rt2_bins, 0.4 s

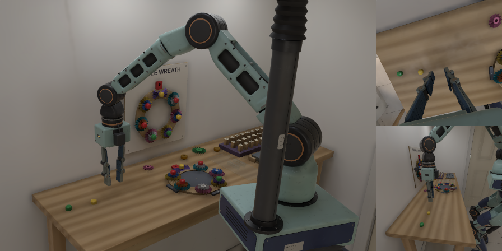R 420 391 854, 0 0 -100, 36 -93 0, 32. Base. Camera -780 593 1490, 88 -33 -35, -33 -94 5

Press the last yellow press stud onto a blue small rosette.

0 114 174 112 127 130 128 196 128 128 128
